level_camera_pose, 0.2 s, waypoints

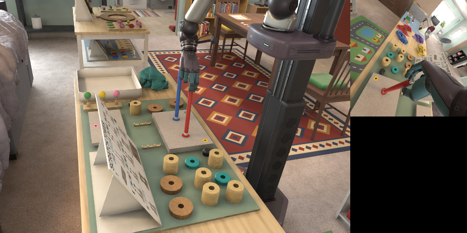R 102 493 1070, -1 100 -1, 11 -1 -99, 26, tips 15 26 124, 24 67 125, 6 67 125, -10 40 66, -22 39 60. Base. Camera 773, 4 51 86, 100 -8 0
R526623517499600499511499401026t500500500i500500500m500500500r500500500l500500500 B500500500

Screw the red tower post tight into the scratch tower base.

R526623518500600499568499426027
